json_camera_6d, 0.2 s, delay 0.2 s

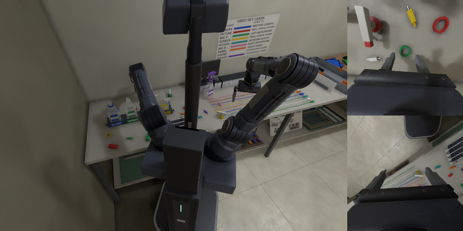R 405 -84 1019, 3 73 69, -97 -14 20, 110. L -260 -162 1516, 3 73 68, -96 22 -19, 55. Base. Camera 970, -3 -73 -69
{"right": {"position": [0.405, -0.084, 1.019], "rotation": [-0.240, 0.672, -0.700, -0.970, -0.142, 0.196], "gripper": 0.110}, "left": {"position": [-0.260, -0.162, 1.516], "rotation": [0.284, 0.648, -0.706, -0.958, 0.218, -0.185], "gripper": 0.055}, "base": [0.000, 0.000, 0.000]}

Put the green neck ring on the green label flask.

{"right": {"position": [0.405, -0.084, 1.020], "rotation": [-0.240, 0.672, -0.700, -0.970, -0.143, 0.195], "gripper": 0.110}, "left": {"position": [-0.260, -0.155, 1.522], "rotation": [0.284, 0.650, -0.704, -0.958, 0.216, -0.187], "gripper": 0.055}, "base": [0.000, 0.000, 0.000]}
